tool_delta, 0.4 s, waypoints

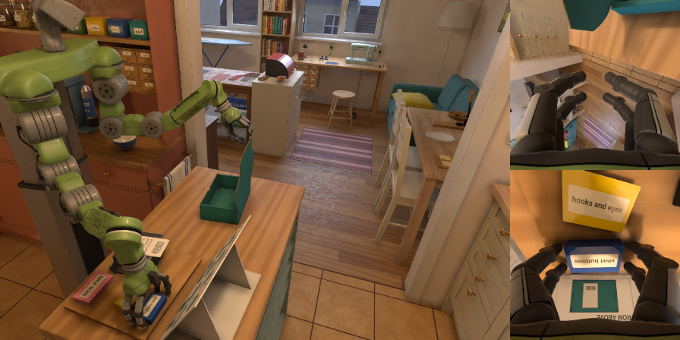R -261 779 570, 13 99 -4, 31 0 95, 95, tips 19 -55 146, 18 56 146, -18 55 147, -18 -55 147. L -27 610 1311, 57 82 -9, -81 57 13, 26, tips 19 21 147, 18 -21 147, -18 -21 147, -18 21 147. Base. Camera 808, 2 51 86, 100 -3 0

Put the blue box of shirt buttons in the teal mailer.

R500500500500500500488t500506500i500493500m500493500r500507500 L500500500500500500501t500500501i500500500m500500500r500500500 B500500500
